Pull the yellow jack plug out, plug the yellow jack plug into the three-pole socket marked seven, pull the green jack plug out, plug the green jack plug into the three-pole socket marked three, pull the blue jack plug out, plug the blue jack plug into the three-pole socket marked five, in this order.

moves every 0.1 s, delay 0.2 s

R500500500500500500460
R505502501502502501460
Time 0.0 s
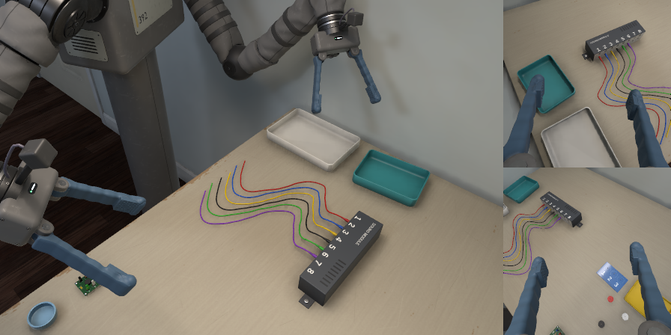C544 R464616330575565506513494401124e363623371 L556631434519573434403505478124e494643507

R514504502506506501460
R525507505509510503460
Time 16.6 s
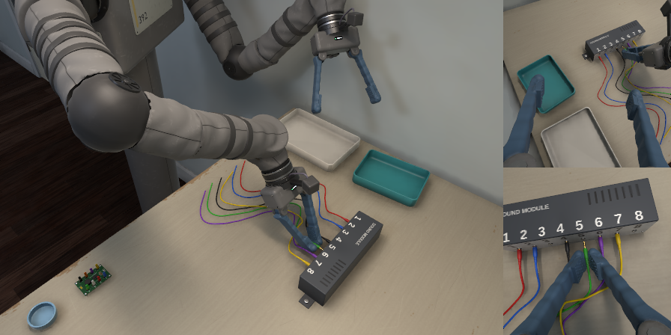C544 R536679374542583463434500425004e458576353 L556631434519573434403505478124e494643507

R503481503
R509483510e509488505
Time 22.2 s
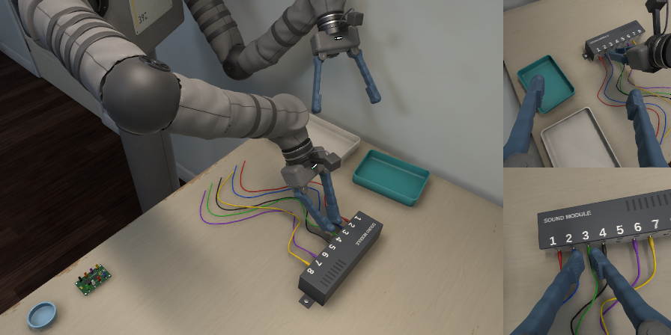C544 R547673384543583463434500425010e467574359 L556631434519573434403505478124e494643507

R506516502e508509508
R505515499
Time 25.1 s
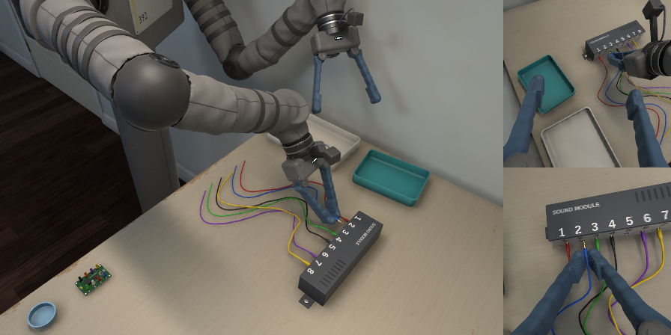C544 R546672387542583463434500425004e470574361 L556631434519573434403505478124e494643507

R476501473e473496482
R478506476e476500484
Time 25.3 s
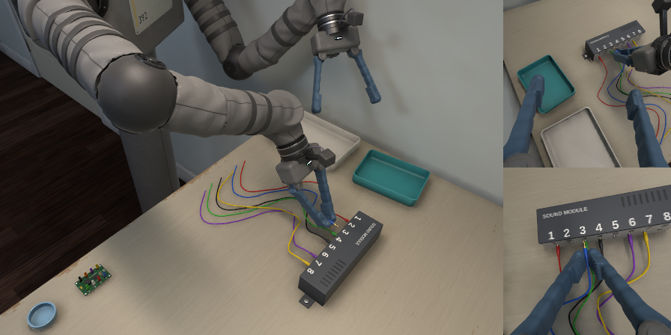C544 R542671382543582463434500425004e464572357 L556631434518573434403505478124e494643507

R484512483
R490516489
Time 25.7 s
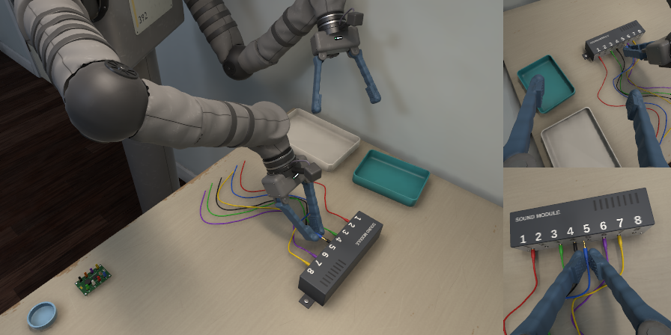C544 R536674375542583463434500425004e458573352 L556631434519573434403505478124e494643507

R500511499
R501508499
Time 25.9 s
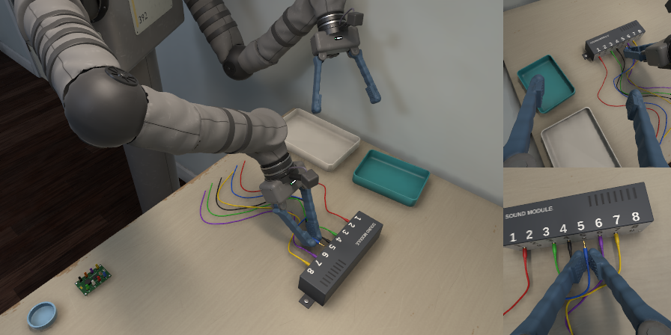C544 R535677375542583463434500425004e458575352 L556631434519573434403505478124e494643507

hold
hold
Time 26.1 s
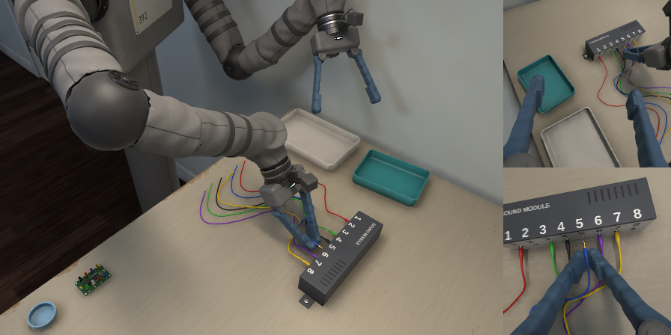C544 R535678374542583463434500425004e458576353 L556631434519573434403505478124e494643507

hold
R502500499
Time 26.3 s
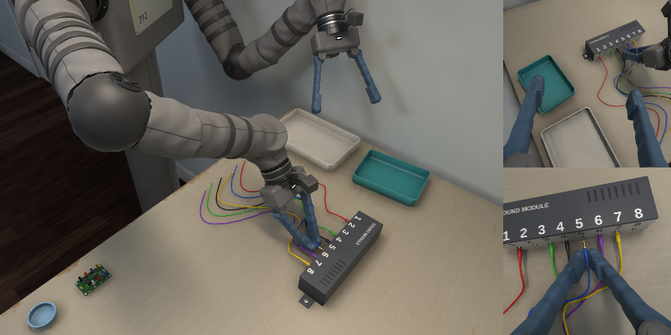C544 R536679374542583463434500425004e458576353 L556631434519573434403505478124e494643507

R503500498
R503500497
R503500497
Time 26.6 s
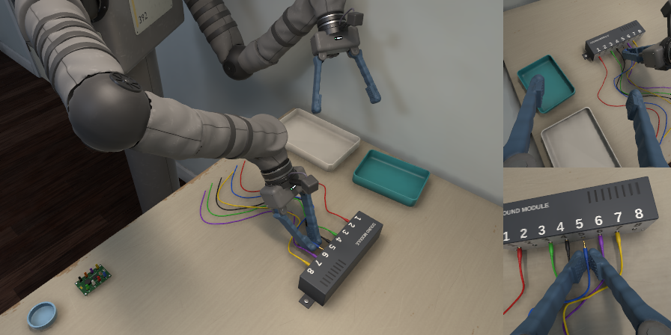C544 R536679374542583463434500425004e458576353 L556631434519573434403505478124e494643507

R503500497
R503500497
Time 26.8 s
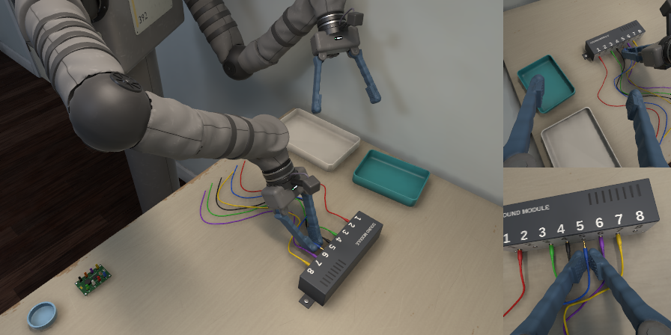C544 R536679374542583463434500425004e458576353 L556631434519573434403505478124e494643507

hold
hold
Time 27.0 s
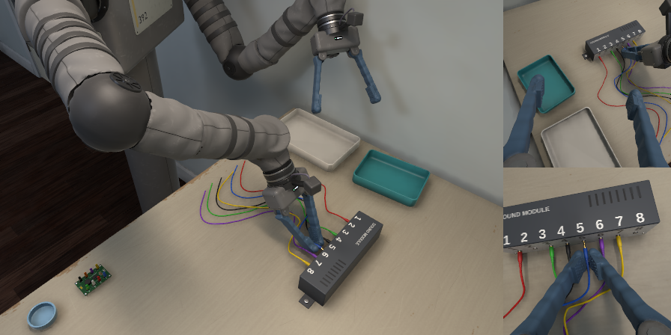C544 R537679373542583463434500425004e458576353 L556631434519573434403505478124e494643507

hold
R502500498
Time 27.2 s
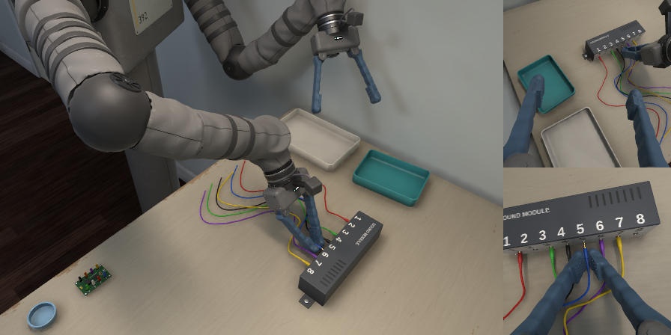C544 R537679373542583463434500425004e458576353 L556631434519573434403505478124e494643507

R504500496
R505500495
R505500495
R505500494
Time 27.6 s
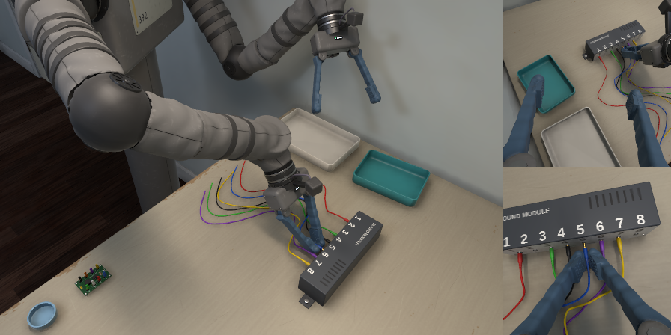C544 R537679373542583463434500425004e458577353 L556631434519573434403505478124e494643507

R506500494
R507500493
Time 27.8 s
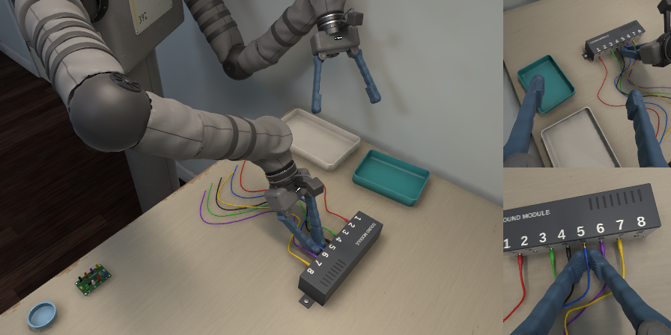C544 R538679373542583463434500425004e458577353 L556631434519573434403505478124e494643507

R507500493
hold
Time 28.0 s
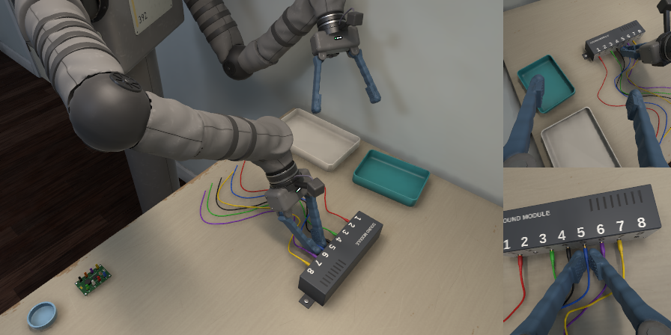C544 R538679372542583463434500425004e459577353 L556631434519573434403505478124e494643507

hold
hold
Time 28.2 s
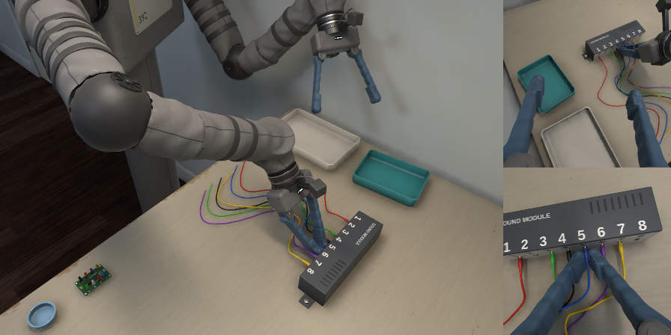C544 R539679372542583463434500425004e459577353 L556631434519573434403505478124e494643507

R503500496
R501500498499500499510
R500500498499500499504
R500499499
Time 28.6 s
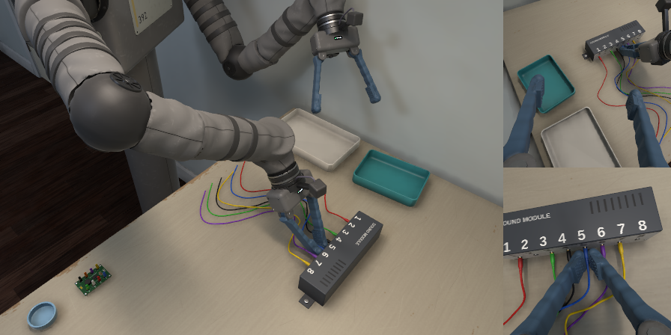C544 R539679372542583463434500425004e458577353 L556631434519573434403505478124e494643507

R499495500
R497490502e499491499
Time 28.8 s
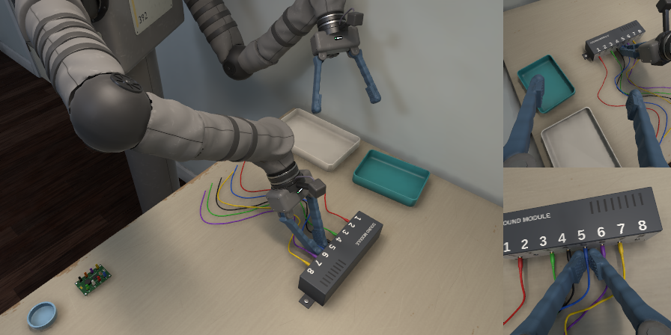C544 R539679372542582463434500425006e458577353 L556631434519573434403505478124e494643507

R494481505e497485498
R490473508500500500527
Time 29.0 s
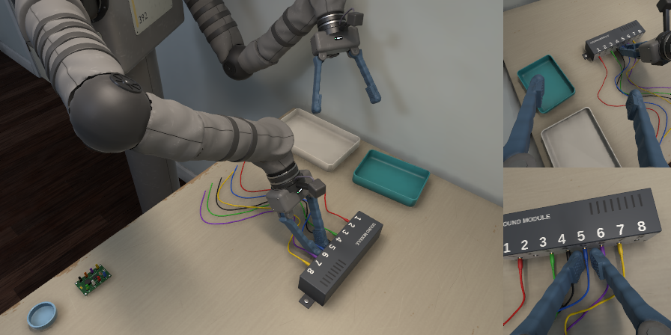C544 R539678372543582462434500425010e458576353 L556631434519573434403505478124e494643507

R485465514
R480460518
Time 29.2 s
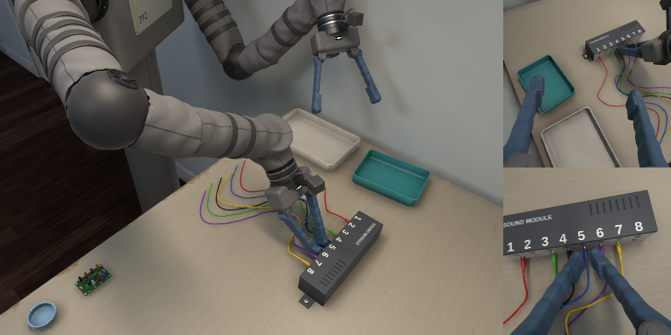C544 R538676372543582462434500425010e458575352 L556631434519573434403505478124e494643507

R478461521
R477465520e492476498
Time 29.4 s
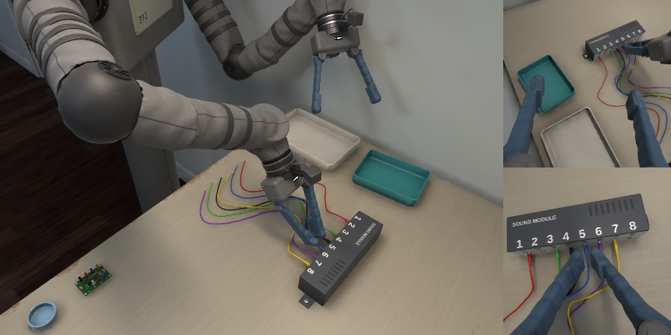C544 R535669375543582463434500425011e455569351 L556631434518573434403505478124e494643507

R480472518
R483479515
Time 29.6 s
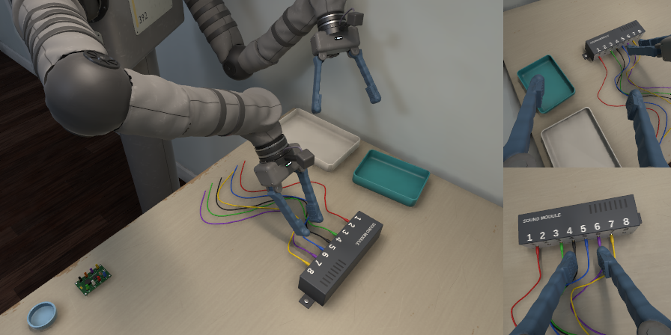C544 R532664377543582463434500425037e454567350 L556631434518573434403505478124e494643507

R489488509500501501500
R494494505
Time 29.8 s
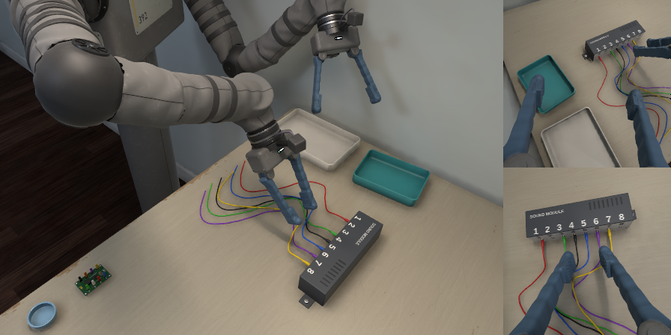C544 R528658381543582463434500425037e453563350 L556631434518573434403505478124e494643507

hold
hold
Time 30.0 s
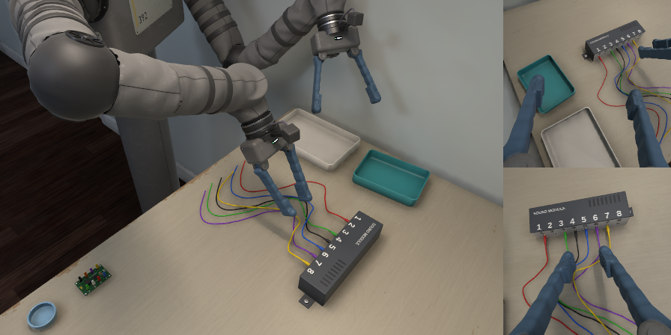C544 R526656383543582463434500425037e452562350 L556631434518573434403505478124e494643507

hold
hold
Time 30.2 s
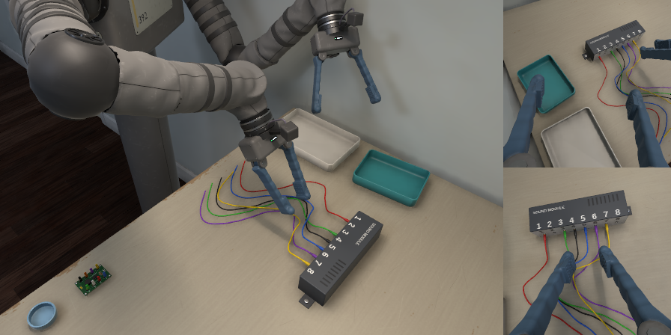C544 R525655383542582462434500425037e453561350 L556631434519573434403505478124e494643507

hold
hold
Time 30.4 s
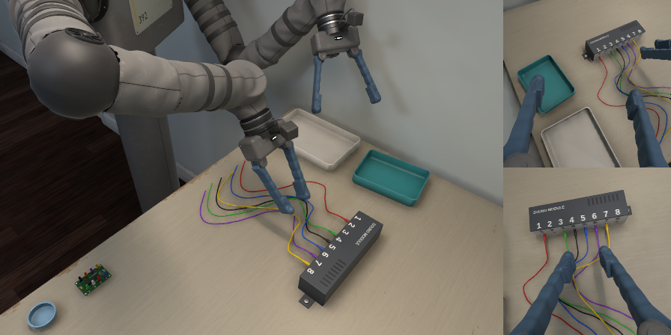C544 R525655383542582462434500425037e453561350 L556631434519573434403505478124e494643507

hold
hold
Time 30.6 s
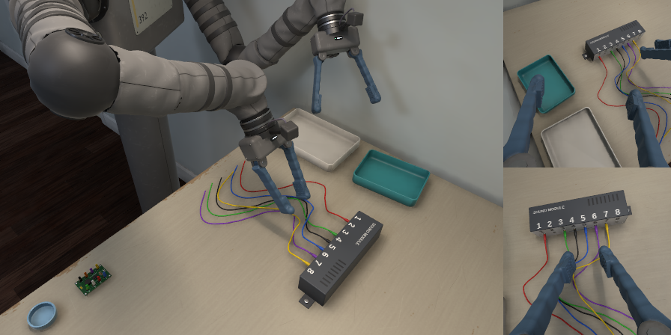C544 R526655383542582462434500425037e453561350 L556631434519573434403505478124e494643507

hold
hold
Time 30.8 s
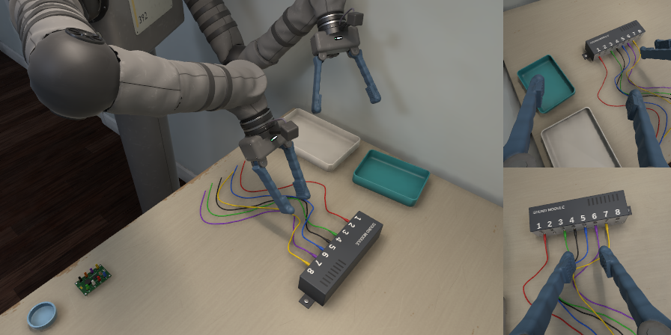C544 R526655383542582462434500425037e453561350 L556631434519573434403505478124e494643507

hold
hold
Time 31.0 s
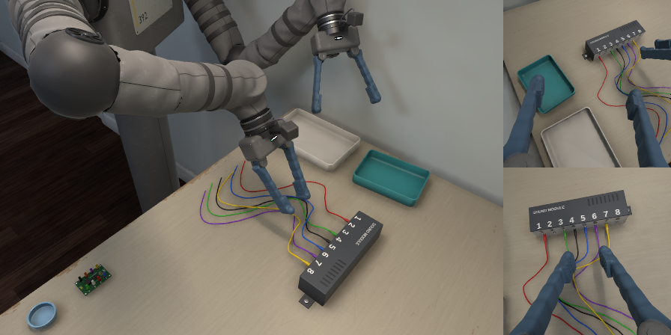C544 R526655383542582462434500425037e453561350 L556631434519573434403505478124e494643507

done
